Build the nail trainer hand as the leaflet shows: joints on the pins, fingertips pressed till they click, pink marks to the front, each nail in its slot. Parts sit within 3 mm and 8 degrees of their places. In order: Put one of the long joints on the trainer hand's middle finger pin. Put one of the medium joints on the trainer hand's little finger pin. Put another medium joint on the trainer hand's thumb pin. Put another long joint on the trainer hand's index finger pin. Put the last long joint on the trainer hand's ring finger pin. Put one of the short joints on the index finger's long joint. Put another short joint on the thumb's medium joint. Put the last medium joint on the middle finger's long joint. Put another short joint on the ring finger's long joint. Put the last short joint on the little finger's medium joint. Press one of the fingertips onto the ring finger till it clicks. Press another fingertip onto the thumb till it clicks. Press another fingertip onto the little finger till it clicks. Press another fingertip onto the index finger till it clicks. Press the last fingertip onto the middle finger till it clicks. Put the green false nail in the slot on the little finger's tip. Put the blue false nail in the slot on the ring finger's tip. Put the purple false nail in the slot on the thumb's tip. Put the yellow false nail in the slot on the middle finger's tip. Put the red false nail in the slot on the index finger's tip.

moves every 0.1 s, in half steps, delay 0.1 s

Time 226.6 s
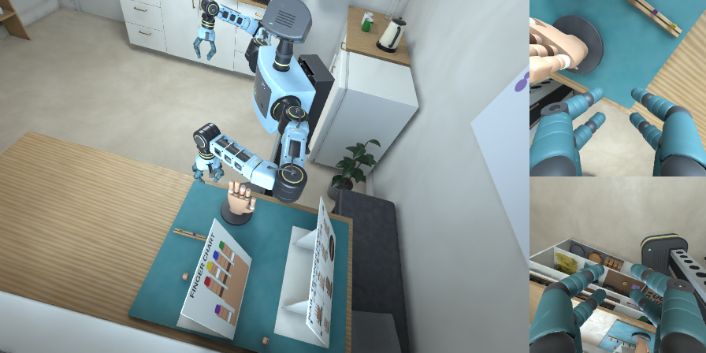C552 R455691583487598483598516513031t519476631i519524631m481523631r481476631e528667616 L481714408500600500404500471032t519524631i519476631m481476631r481524631e546658367

hold
hold
hold
hold
hold
L511482488
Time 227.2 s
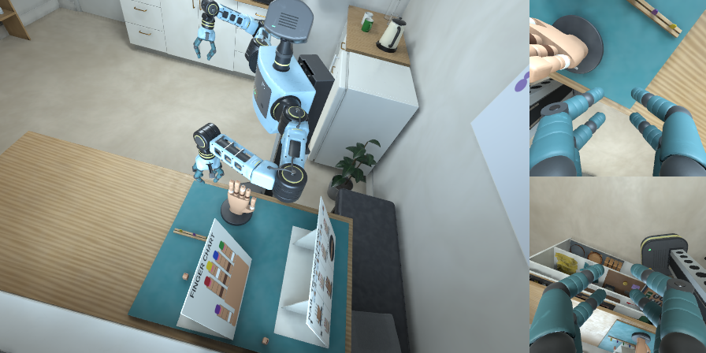C552 R455691583487598483598516513031t519476631i519524631m481523631r481476631e528667616 L481714408500600500404500471032t519524631i519476631m481476631r481524631e546658367

L524466471
L546452441501494502500
L568448411503486501500
L584450387504468505500
L590454373507450508500
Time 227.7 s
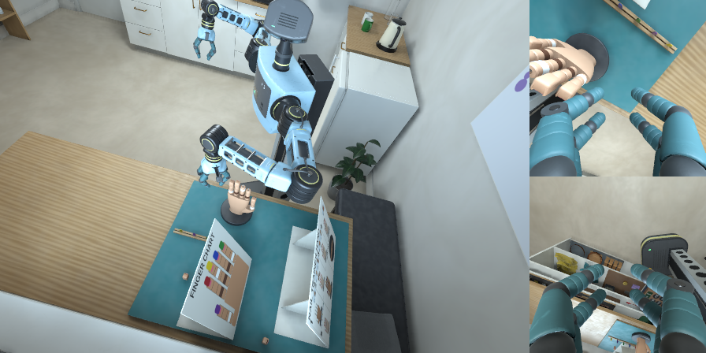C552 R455691583487598483598515513031t519476631i519524631m481523631r481476631e529667616 L488706397499600501406499467032t519524631i519476631m481476631r481524631e556658367

R502498499 L592462361507434510500
L591466358508426512500e625522548
L589472352506420513500e606526548
L587476351505416515500
L583484345503414516500
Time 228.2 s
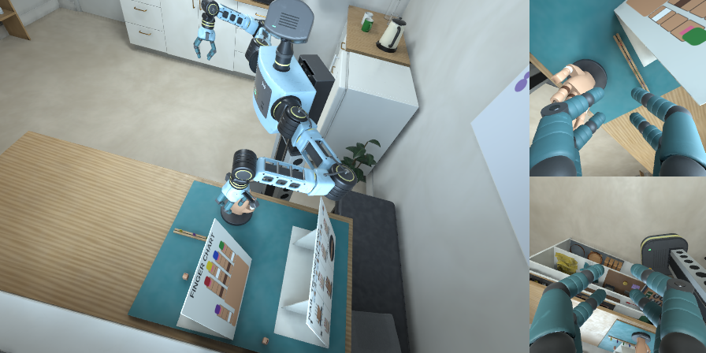C552 R455691583487598483598516513031t519476631i519524631m481523631r481476631e528667616 L506698368488599504433495426032t519524631i519476631m481476631r481524631e585661374

L579490340499412517500
L574504336497410518500e536510526
L567516334496408520500e519508515
L561536336494406521500e511508509
L556552339490406520500e503508503
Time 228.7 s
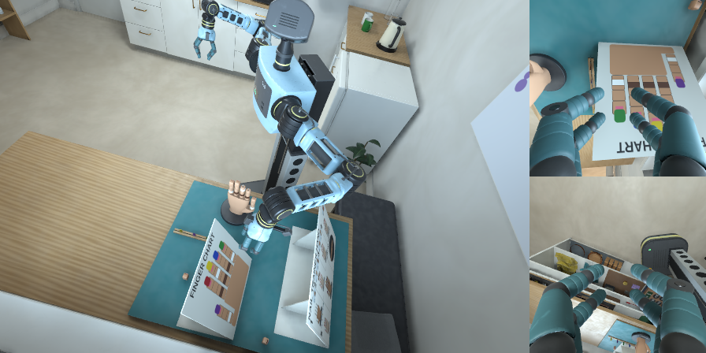C552 R455691583487598483598516513031t519476631i519524631m481523631r481476631e528667616 L521698334475596493492491401032t519524631i519476631m481476631r481524631e595663381

L551568345487406519500e495510497
L549580350485408518500
L547590357482410516500
L545598364480412515500
L541604371479416513500
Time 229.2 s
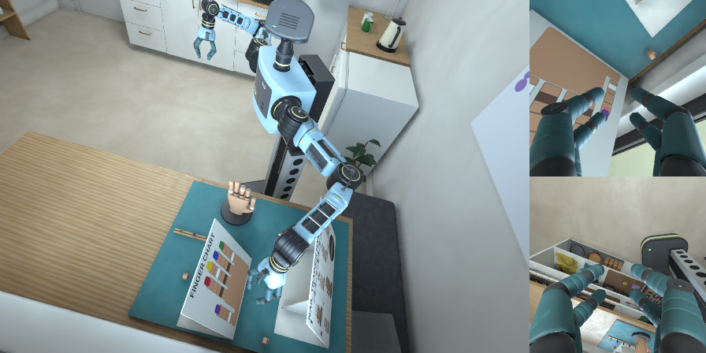C552 R455691583487598483598516513031t519476631i519524631m481523631r481476631e528667616 L531714301475592469556487418032t519524631i519476631m481476631r481524631e593664379

L539608378480420510500
L534602395482430508500
L530592411483440505500
L522572436484456503500
L516552459487470500500
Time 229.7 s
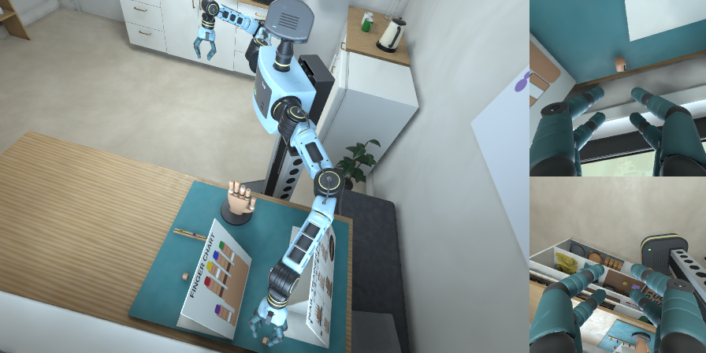C552 R455691583487598483598516513031t519476631i519524631m481523631r481476631e528667616 L539736278490586450590486459032t519524631i519476631m481476631r481524631e578663371

L508528479492482501500
hold
L501502497
hold
hold
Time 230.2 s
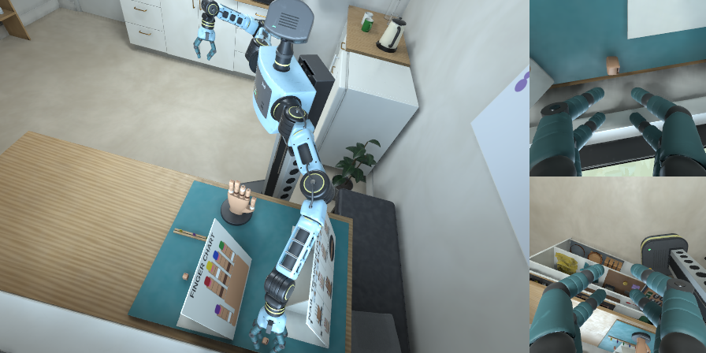C552 R455691583487598483598516513031t519476631i519524631m481523631r481476631e528667616 L540741274496584445594485469032t519524631i519476631m481476631r481524631e569663368

hold
hold
hold
L499498504
hold
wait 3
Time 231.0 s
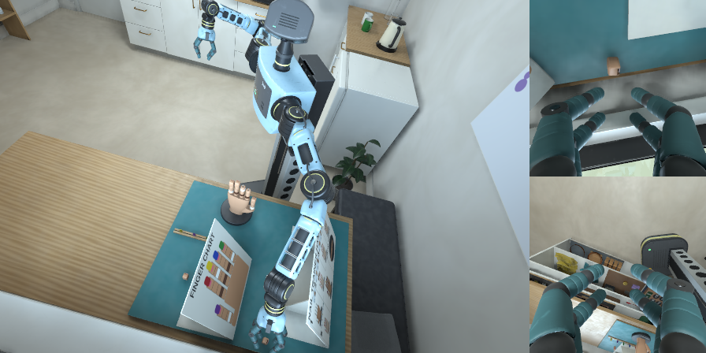C552 R455691583487598483598516513031t519476631i519524631m481523631r481476631e528667616 L540741274496584445594484469032t519524631i519476631m481476631r481524631e569663369

L499514498
L499530496
L499546496497500499500
L499550498e460522498
L502546499
L503538501
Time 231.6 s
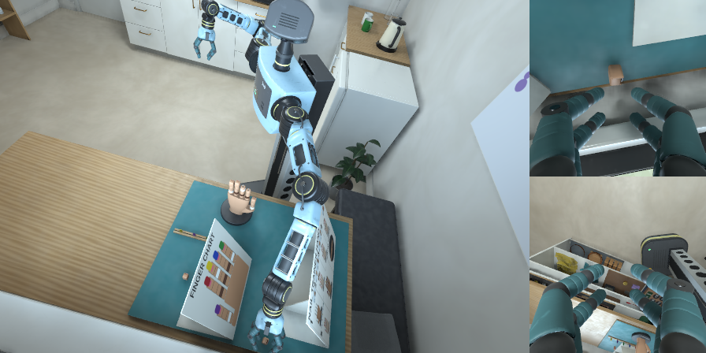C552 R455691583487598483598516513031t519476631i519524631m481523631r481476631e528667616 L540748273496583445594484469032t519524631i519476631m481476631r481524631e563665367

L503524501
hold
L501502502
hold
hold
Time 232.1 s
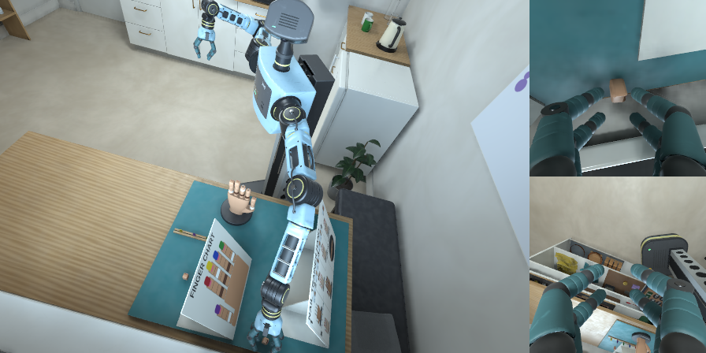C552 R455691583487598483598516513031t519476631i519524631m481523631r481476631e528667616 L540753273496583444594484469032t519524631i519476631m481476631r481524631e559668367

Lt500495500i500504500m500505500r500494500
hold
Lt500495500i500504500m500505500
Lt500495500i500504500m500505500r500494500
Lt500495500i500504500m500505500r500494500
Lt500495500i500504500m500505500r500494500
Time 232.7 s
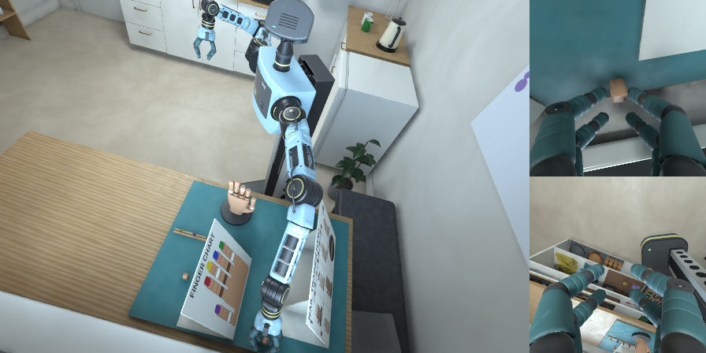C552 R455691583487598483598516513031t519476631i519524631m481523631r481476631e528667616 L540753273496583444594484469022t519518631i519480631m481481631r481518631e559668367

Lt500495500i500504500m500505500r500494500
Lt499500500i500499500m500505500r500494500
Lt500501500m500505500r500494500
Lm500505500r500494500
Lm500505500r500495500
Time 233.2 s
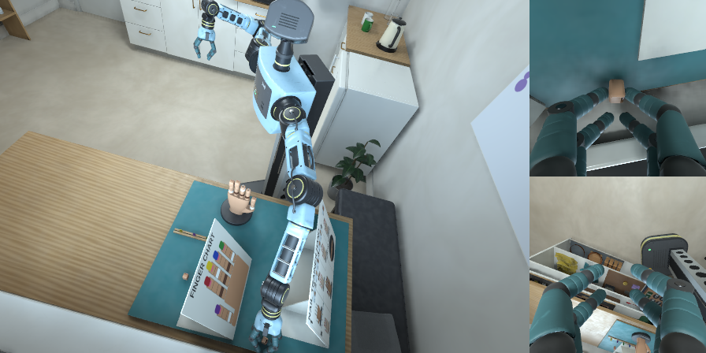C552 R455691583487598483598516513031t519476631i519524631m481523631r481476631e528667616 L540753273496583444594484469017t518515631i519481631m481488631r481509631e559668367

Lm500505500
Lm500505500
Lt500488495i500516494m500515492r500484491
Lt500494499i500504500m500504499r500498499
Lt500497499i500504499m500506497r500493497
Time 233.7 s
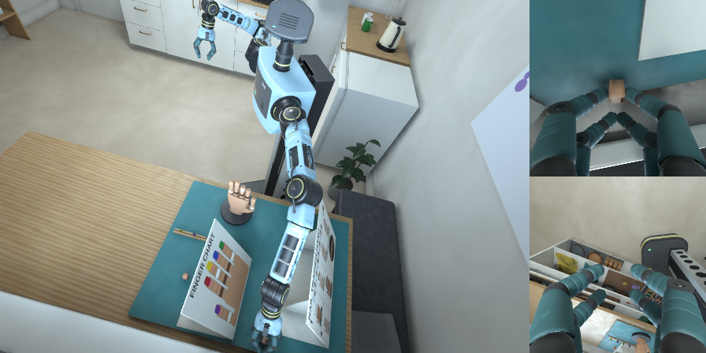C552 R455691583487598483598516513031t519476631i519524631m481523631r481476631e528667616 L540753273496583444594484469015t519514631i519483631m481493631r481506632e559668367

Lt500488494i500521491m500522488r500478487
Lt500477487i500536478m500536474r500464473
L501494502t500474484i500541472m500540467r500460466
L499474503501502504500
L497450503504504507500
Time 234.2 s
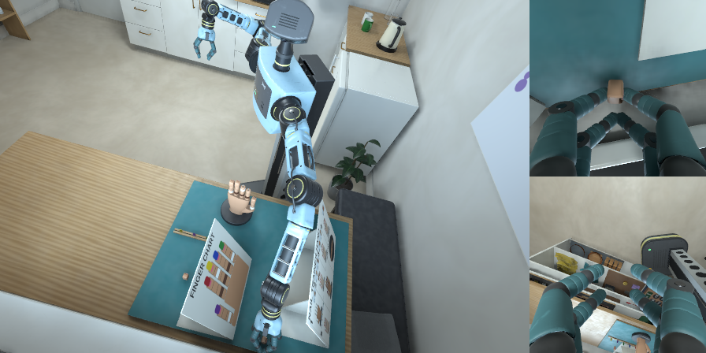C552 R455691583487598483598516513031t519476631i519524631m481523631r481476631e528667616 L540753273496583444594484469011t519511629i519483630m481495631r481504631e559668367

L489436506t500476486
L487438506
L497458503499500498500
L510478499496498495500
L514492498
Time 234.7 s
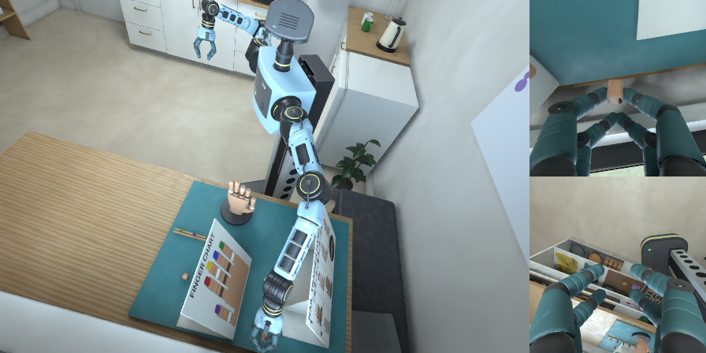C552 R455691583487598483598516513031t519476631i519524631m481523631r481476631e528667616 L538742274493584446594486467011t519511629i519483631m481495631r481504631e567663368

L510498499497498497500
hold
hold
hold
hold
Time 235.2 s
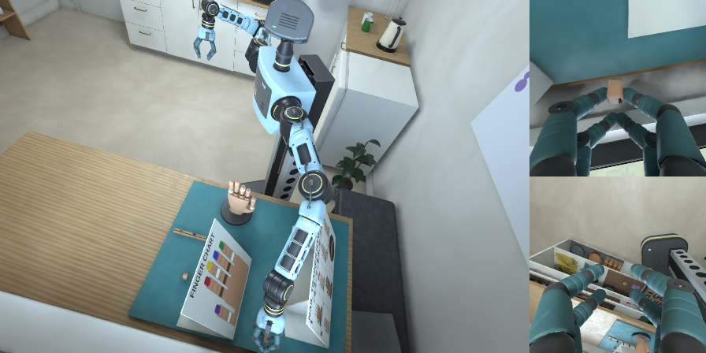C552 R455691583487598483598516513031t519476631i519524631m481523631r481476631e528667616 L540742273496583444594484469011t519510629i519483631m481495631r481504631e568663368

L499476503503502501500i500541471
L495450506504506501500
L488416514508510499500
L477390528510514499500
L464374545514516498500
L452368561516520499500
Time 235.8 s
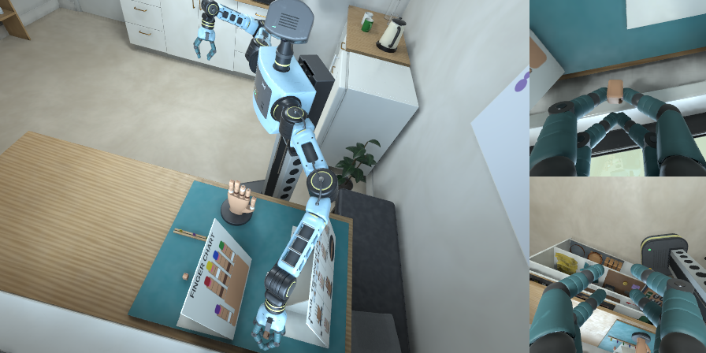C552 R455691583487598483598516513031t519476631i519524631m481523631r481476631e528667616 L538731276494585448592485464011t519511629i519483630m481495631r481504631e574661370

L444374575518520498500
L438382587518522496500t500477487
L433396599518522496500
L430406610520522496500
L431418621521522493500
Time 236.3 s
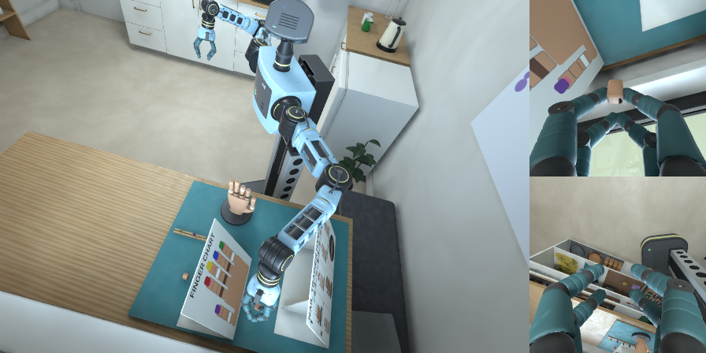C552 R455691583487598483598516513031t519476631i519524631m481523631r481476631e528667616 L526705291488591460585488449011t519511629i519483630m481495631r481504631e581659372

L432428629521524493500e494500495
L434440636521524493500e489502493
L438450642521524493500e486502494
L440460647520522491500e481500492
L441468651522522489500
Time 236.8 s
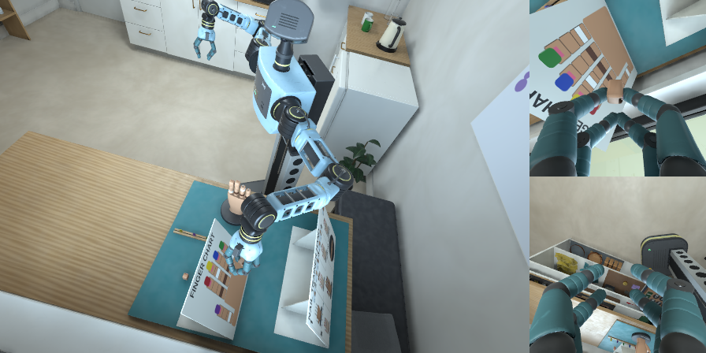C552 R455691583487598483598516513031t519476631i519524631m481523631r481476631e528667616 L512690318487596474575493435011t519511629i519483630m481495631r481504631e581659372

L442474653520522490500
L444480652520522490500
L444486652519520488500
L442488653519520488500
L440490654517518488500
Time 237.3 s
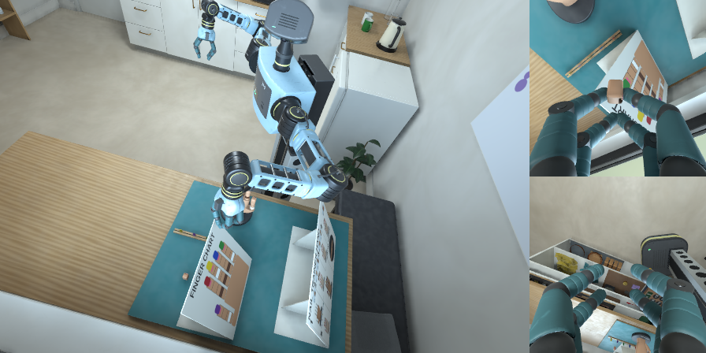C552 R455691583487598483598516513031t519476631i519524631m481523631r481476631e528667616 L499685350491599488564496424011t519511629i519483630m481495631r481504631e574658370

L438492654515518489500t500477488i500541470
L437494652513516489500
L438496648512514492500e402480496
L444498635511510494500e405484499
L453500616e418480505
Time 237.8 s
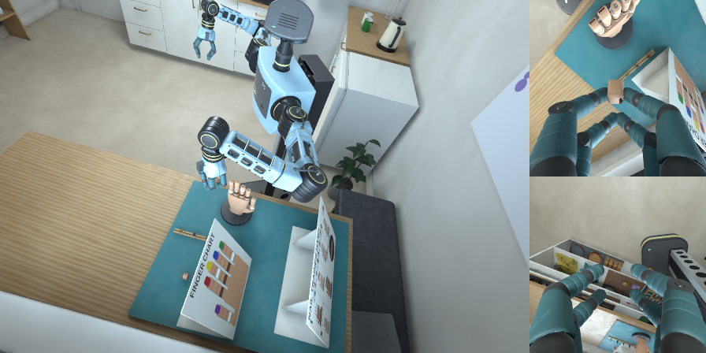C552 R455691583487598483598516513031t519476631i519524631m481523631r481476631e528667616 L486683382498600497554499416011t519511630i519484630m481495631r481504631e556655367

L466502591504502499500e435488506
L476504564
L487504538
hold
hold
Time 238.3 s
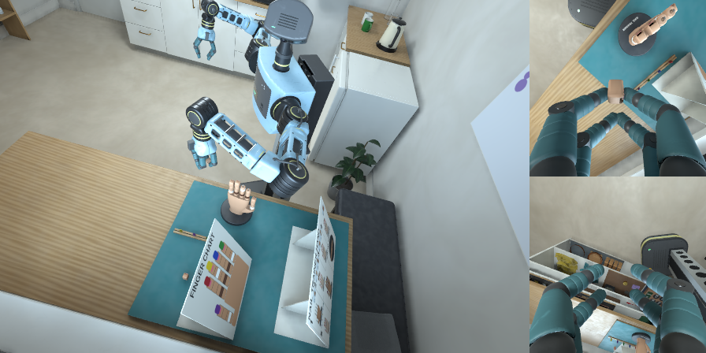C552 R455691583487598483598516513031t519476631i519524631m481523631r481476631e528668616 L478683400500600499553499415011t519511630i519484630m481495631r481504631e543653368

hold
hold
hold
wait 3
L504500499 B500500503
B500500510
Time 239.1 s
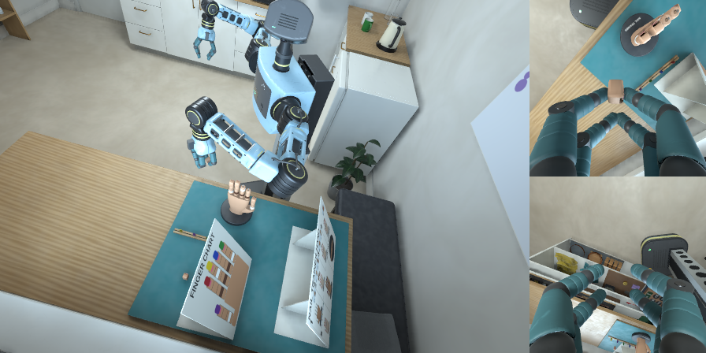C552 R455691583487598483598516513031t519476631i519524631m481523631r481476631e528668616 L478684400500600500553500415011t519511630i519484630m481495631r481504631e543653368

B500500521
B500500533
B500500544
B500500553
B499499561
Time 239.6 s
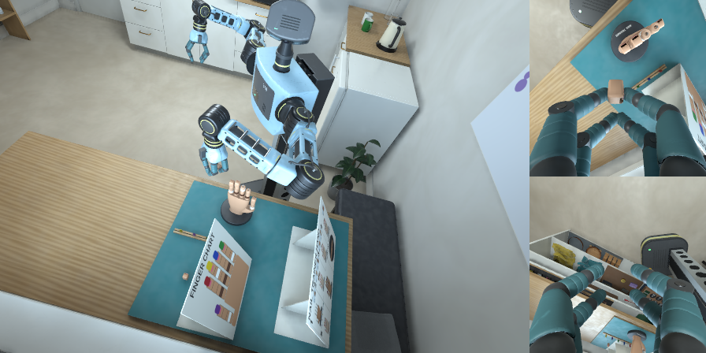C552 R446691571489598482596516524031t519476631i519524631m481523631r481476631e517668614 L490684392500600500562500422011t519511630i519484630m481495631r481504631e555653367

B499499568
B500500574
B500500577
B499499579
B499499579
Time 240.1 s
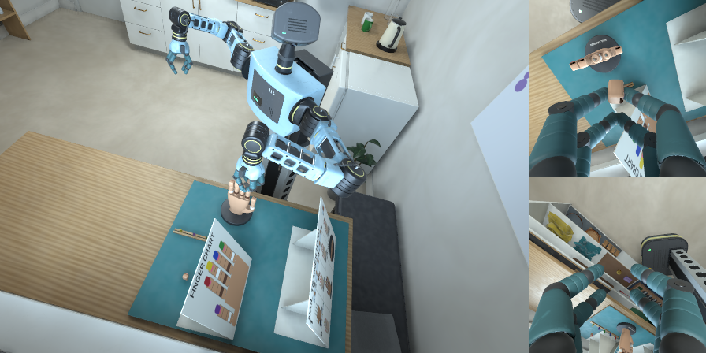C552 R430691540494598479586515549031t519476631i519524631m481523631r481476631e489668601 L519684379500600500580500441011t519511630i519484630m481495631r481504631e588653372

B500500578
B500500575
B500500570
B500500563
B500499555
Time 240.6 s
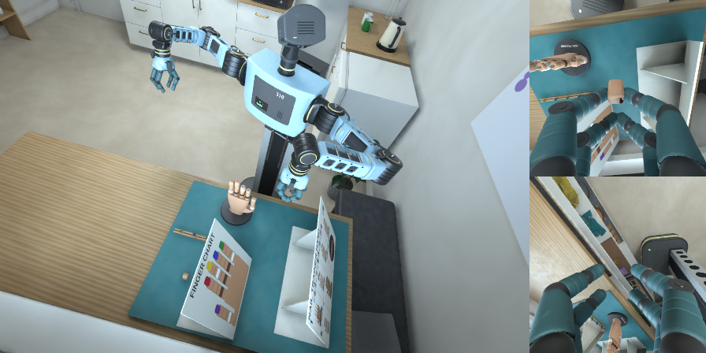C552 R423691505500598479569515571031t519476631i519524631m481523631r481476631e462668578 L553684375500600500594500465011t519511630i519484630m481495631r481504631e622653387

B499499546
B499500536
L501498503 B500500525
Lt499477487i501541469 B500500513
hold
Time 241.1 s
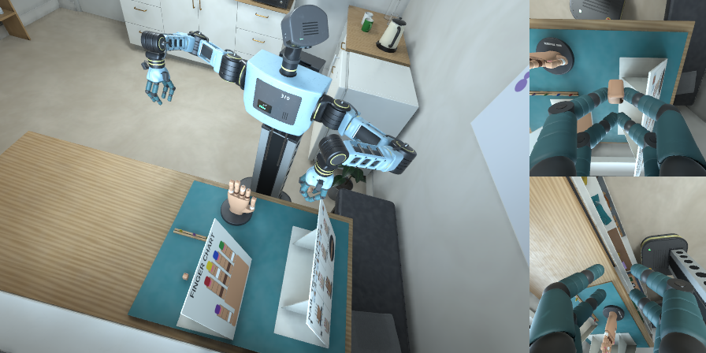C552 R423691487503598479559516580031t519476631i519524631m481523631r481476631e451668563 L571684376500600500598500479011t519511630i519484630m481495631r481504631e639653400

hold
Li501540470
hold
hold
hold
E498500
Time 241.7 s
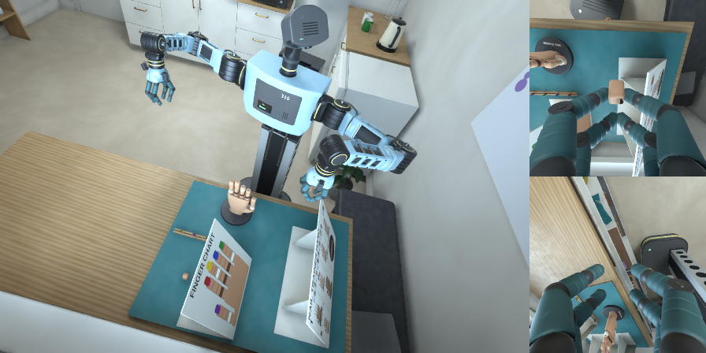C552 R423691487503598479559516580031t519476631i519524631m481523631r481476631e450668563 L571684376500600500598500479011t518512630i519485630m481495631r481504631e639653400

E483500
E454500
E419500
E389500
E371500
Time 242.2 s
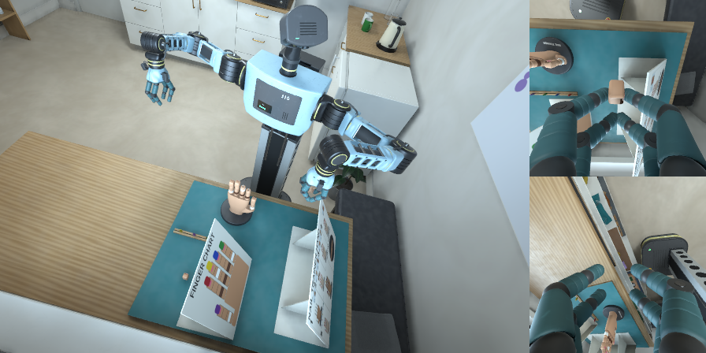C552 R423691487503598479559516580031t519476631i519524631m481523631r481476631e450668563 L571684376500600500598500479011t518512630i519485630m481495631r481504631e639653400

Lm500538467r500462466 E369500
Lm500537467r500463466 E384500
E413500
Lm500536467r500464466 E449500
Lm500535467
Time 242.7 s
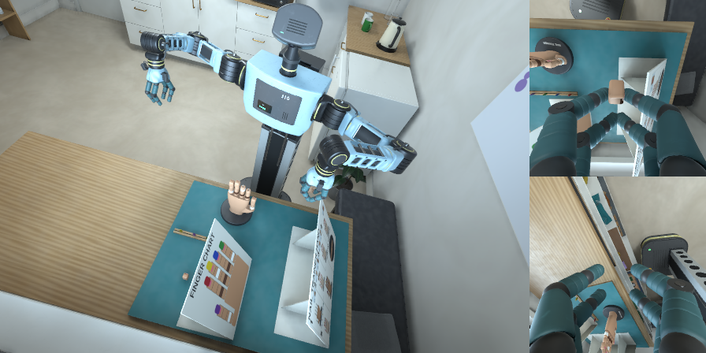C552 R423691487503598479559516580031t519476631i519524631m481523631r481476631e450668563 L571684376500600500598500479011t518512630i519485630m481495630r481504631e639653400

Lm500534468r500465467
Lm500533469r500466468
Lm500533469r500467468
Lm500532470r500468469
Lm500531471r500469470
L498498501500504500500m500532472r500467471
L489492494503518501500m500533473
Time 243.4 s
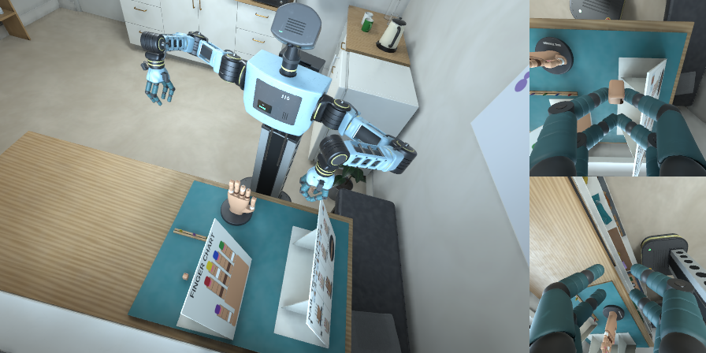C552 R423691487503598479559516580031t519476631i519524631m481523631r481476631e450668563 L571684376500600500598500479011t518512630i519485630m481495627r481504627e639653400

L476488484503538501500t501476487m500534473r500466472
L459488473504562500500r500465472
L444490467506582500500m500535473r500464472
L434492464508596499500m500536473
L430496466509604501500m500536472r500463471e422474467
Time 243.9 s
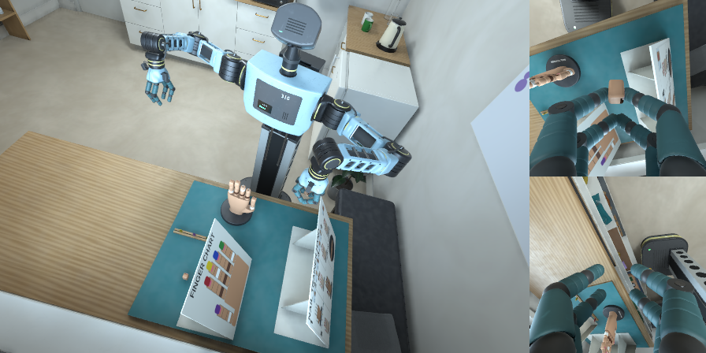C552 R423691486503598479559516580031t519476631i519524631m481523631r481476631e450668563 L563682371501600504583502444011t519512630i519485630m481495628r481504628e632652396

L432498469506606500500m500537471r500463470e425466474
L436500474504608500500m500536471r500464470e428458482
L439500477504608499500m500537471r500462469e428462486
L442502480502608499500m500538470e431472489
L444504484502610499500e434476492
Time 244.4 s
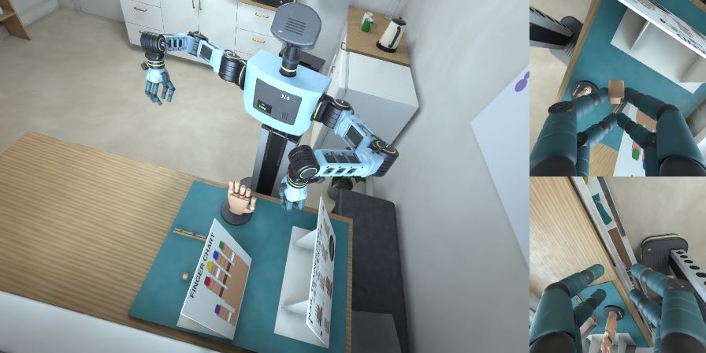C552 R423691487503598479559516580031t519476631i519524631m481523631r481476631e450668563 L549682365506600508519506402011t519512630i519485630m481495629r481504630e616646390

L447506487501610502500e442480495
L449510492501610504500e449486497
L453512495504608505500
L455516501504608505500
L458520508507608506500
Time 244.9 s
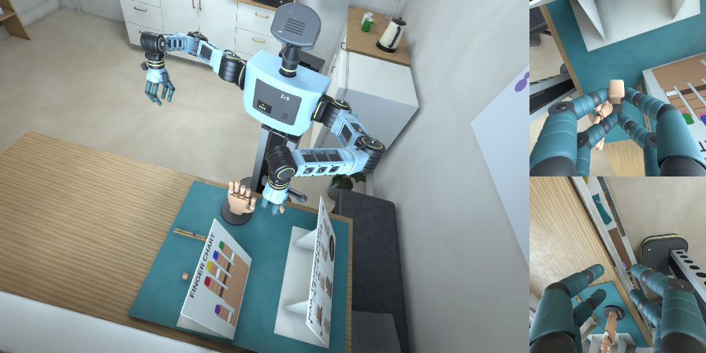C552 R423691487503598479559516580031t519476631i519524631m481523631r481476631e450668563 L537684363509599504443509418011t519512630i519485630m481495630r481504630e603642389

L461524516507608508500
L467526524511608506500
L473526530513608506500
L478526537517608504500
L483526539520606503500
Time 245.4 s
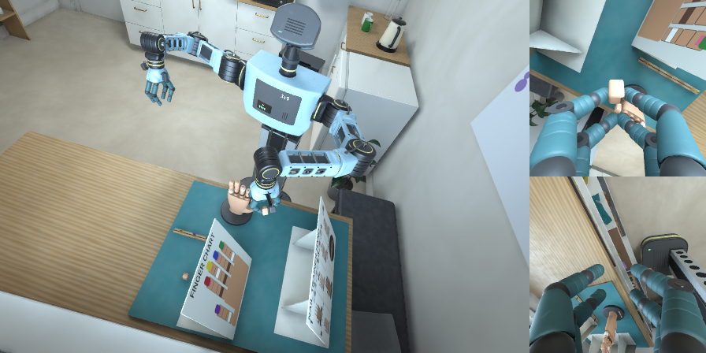C552 R423691487503598479559516580031t519476631i519524631m481523631r481476631e450668563 L529689366509600504402509484011t519512630i519485630m481495630r481504630e597645388

L487526542522606500500
L490524545522606496500e468496502
L493522546523606493500e465484505
L493518548523604487500e460468512
L494518550521604483500e450468514
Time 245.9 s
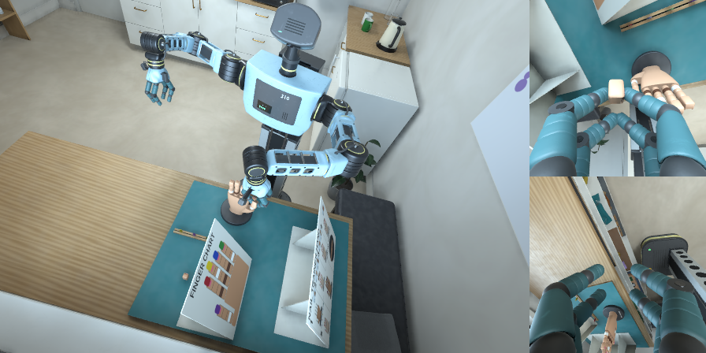C552 R423691487503598479559516580031t519476631i519524631m481523631r481476631e450668563 L526694376518598511420508559011t519512630i519485630m481495630r481504630e592647388

L493516552520604479500e444460521
L494516554518602475500e438454527
L493514557515602472500e434452533
L493514557510598472500e434458535
L494514554505588474500e442466534
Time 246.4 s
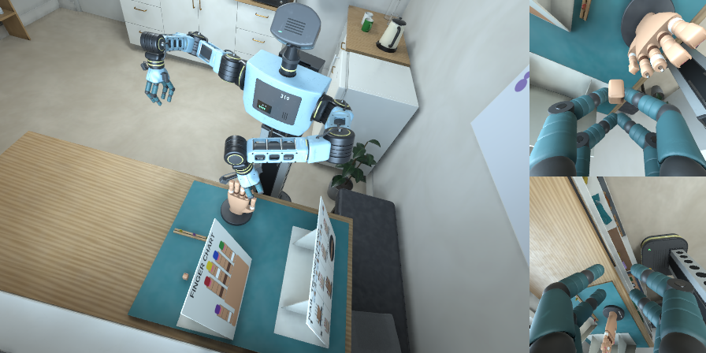C552 R423691487503598479559515580031t519476631i519524631m481523631r481476631e450668563 L525698387540592501484506599011t519512630i519485630m481495630r481504630e580638392

L496512549502574478500e451466535
L499512539500556483500e460476529
L500508528499540487500
L500506517
hold
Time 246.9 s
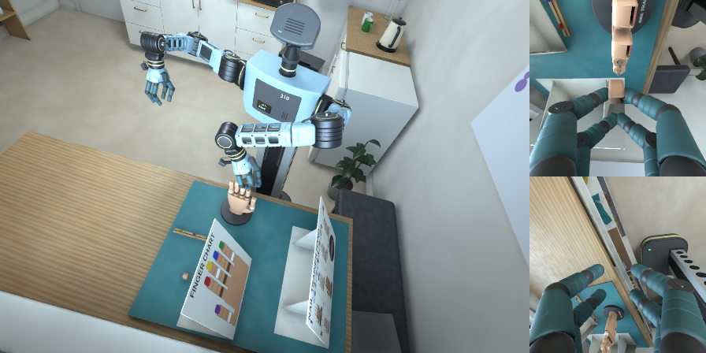C552 R423691487503598479559516580031t519476631i519524631m481523631r481476631e450668563 L523700395549585481531504595011t519512630i519485630m481495630r481504630e570632398

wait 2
L504498500500500500500
hold
L503500501502500499500
L502502499504500499500
L502506499507498497500
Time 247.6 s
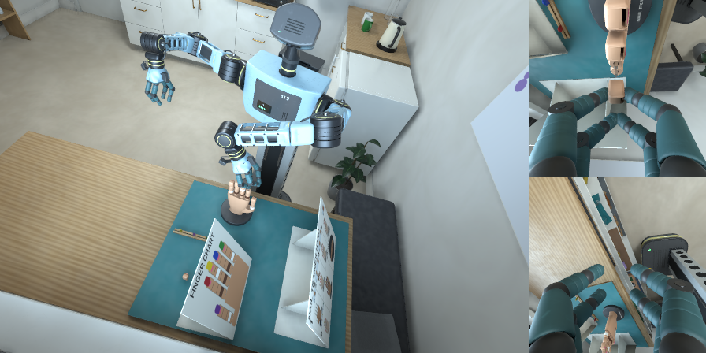C552 R423691487503598479559516580031t519476631i519524631m481523631r481476631e450668563 L523701395549585480533503594011t519512630i519485630m481495630r481504630e570632399

L503508497507498497500
L503512497507498497500
L504516499
L504516500
hold
